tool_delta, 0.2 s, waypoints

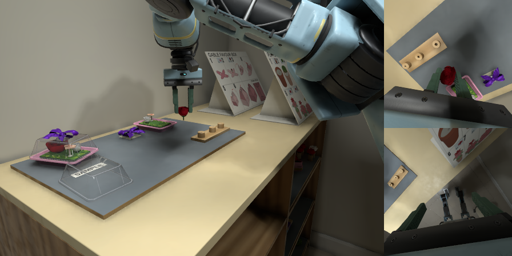R 371 -39 835, 0 100 0, 90 0 43, 110. L -28 164 779, 1 100 1, -99 1 -15, 32. Base. Camera 259, 0 28 96, 100 1 0

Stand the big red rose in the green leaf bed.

R500500500 L475522499500500462499 B500500500
